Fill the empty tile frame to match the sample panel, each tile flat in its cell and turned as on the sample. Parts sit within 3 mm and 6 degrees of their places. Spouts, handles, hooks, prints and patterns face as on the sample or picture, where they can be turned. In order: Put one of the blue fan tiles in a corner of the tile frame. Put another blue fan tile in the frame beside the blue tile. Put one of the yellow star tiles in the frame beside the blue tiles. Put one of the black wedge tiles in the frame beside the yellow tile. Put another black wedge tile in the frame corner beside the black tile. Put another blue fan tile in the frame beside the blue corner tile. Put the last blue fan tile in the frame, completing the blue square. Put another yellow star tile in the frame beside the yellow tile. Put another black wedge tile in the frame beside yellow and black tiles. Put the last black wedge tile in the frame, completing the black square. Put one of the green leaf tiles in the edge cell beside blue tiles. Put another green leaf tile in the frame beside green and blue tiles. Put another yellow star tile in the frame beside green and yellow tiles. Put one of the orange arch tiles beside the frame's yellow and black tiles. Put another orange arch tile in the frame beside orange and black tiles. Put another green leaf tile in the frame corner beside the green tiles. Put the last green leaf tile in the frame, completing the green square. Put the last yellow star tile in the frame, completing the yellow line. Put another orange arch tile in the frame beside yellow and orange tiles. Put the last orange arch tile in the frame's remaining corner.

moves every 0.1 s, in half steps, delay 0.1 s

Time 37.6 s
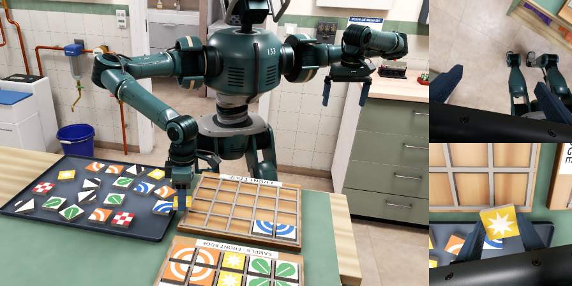C527 R491647445500600500499500400047e434570490 L607601521500600500400500495110e661563571

R612500464498518500500
R612502464498518498500
R602502467498518498500
R586502472498514500500
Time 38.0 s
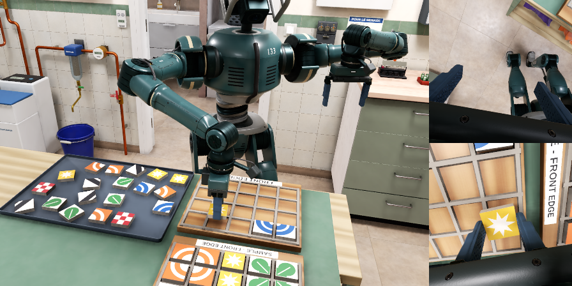C527 R514647438500600500485500401047e455571481 L607601521500600500400500495110e661563571

R561502480500510500500
R535500488500506498500
R514500495
R504500498
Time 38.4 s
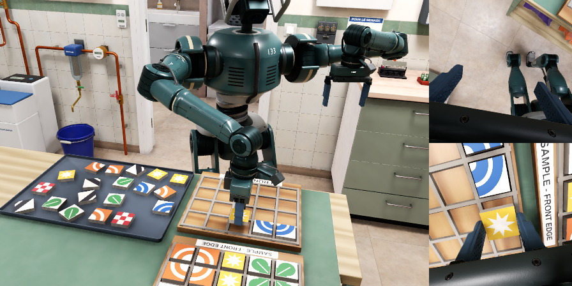C527 R523648435500600500480500402047e464573478 L607601521500600500400500495110e661563571

hold
hold
hold
R498510500
R500520500
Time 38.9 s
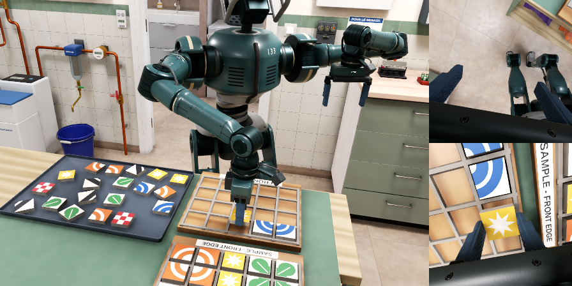C527 R523648435500600500481500402047e465573478 L607601521500600500400500495110e661563571

R500528500
R500526500e508508497
R500520502e504502500
R500510500
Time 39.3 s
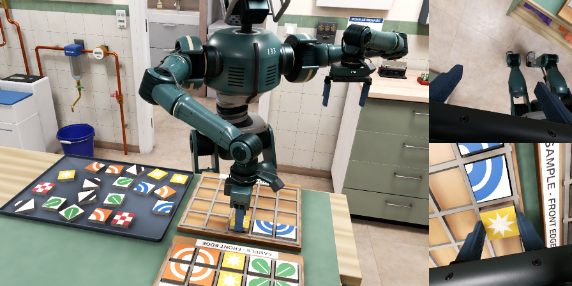C527 R523653435500600500480500402047e466575478 L607601521500600500400500495110e661563571

R500506500
hold
hold
R500502500500502500510
